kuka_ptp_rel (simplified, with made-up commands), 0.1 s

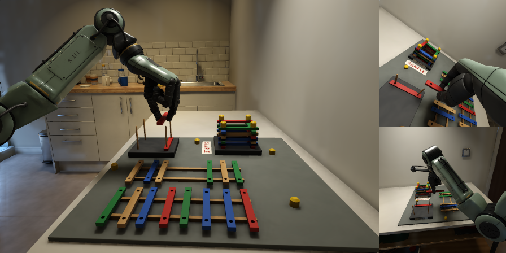R joints -39 17 114 -28 -103 35, 547 272 144, 1 -1 -100, 98 -18 1, 0, tips 19 43 148, 22 70 150, 8 54 76, -13 52 68. Torso joints 690. Base. Camera 605 -366 284, 2 96 -26, 100 -3 -2

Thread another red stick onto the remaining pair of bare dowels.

PTP_REL {A1 -2.79, A2 0.13, A3 -0.19, A4 -1.23, A5 -0.91, A6 1.60}
GRIP(0.0)
